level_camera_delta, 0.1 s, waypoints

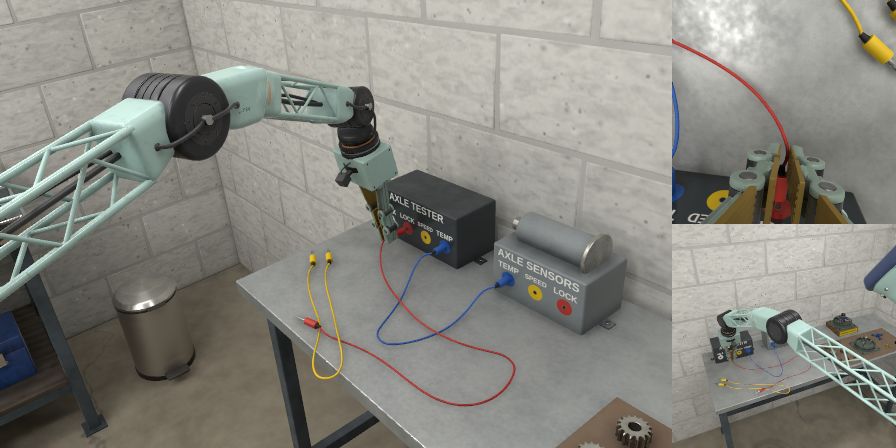R 42 721 1271, 18 98 12, -57 1 82, 9. Base. Camera 786, -5 47 88, 99 11 0

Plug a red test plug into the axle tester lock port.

R506501504500500501501 B501500500
